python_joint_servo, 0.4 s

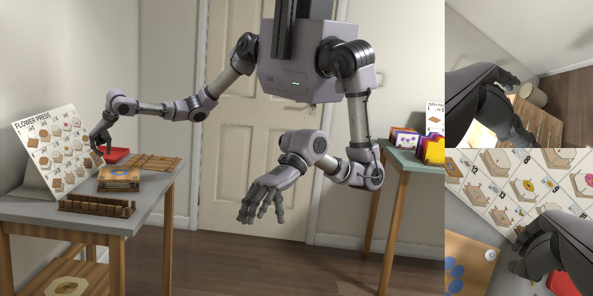R joints 15 37 81 23 -80 32, 488 -557 106, -21 15 -97, 76 -59 -26, 15, tips 15 32 124, 22 62 125, 5 62 125, -11 40 66, -27 38 59. L joints -14 11 133 0 -69 0, 419 325 179, 23 18 -96, -97 9 -22, 96, tips 15 12 123, 26 -105 124, 5 -106 125, -16 -106 122, -40 -102 103. Torso joints 545. Base. Camera 1037 985 606, -57 -77 -28, -81 58 6
right.servo_j([0.270, 0.638, 1.412, 0.403, -1.394, 0.564])
right.gripper.move(0.015)
right.move_thumb(0.015, 0.032, 0.124)
right.move_index(0.022, 0.062, 0.125)
right.move_middle(0.005, 0.062, 0.125)
right.move_ring(-0.011, 0.040, 0.066)
right.move_little(-0.027, 0.038, 0.059)
left.servo_j([-0.248, 0.196, 2.329, -0.003, -1.204, 0.001])
left.gripper.move(0.096)
left.move_thumb(0.015, 0.012, 0.123)
left.move_index(0.026, -0.105, 0.124)
left.move_middle(0.005, -0.106, 0.125)
left.move_ring(-0.016, -0.106, 0.122)
left.move_little(-0.040, -0.102, 0.103)
torso.move(0.545)
base.move(0.000, 0.000, 0.000)

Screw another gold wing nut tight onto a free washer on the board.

right.servo_j([0.122, 0.827, 1.346, 0.826, -1.048, -0.351])
right.gripper.move(0.014)
left.servo_j([-0.248, 0.193, 2.329, -0.006, -1.203, -0.001])
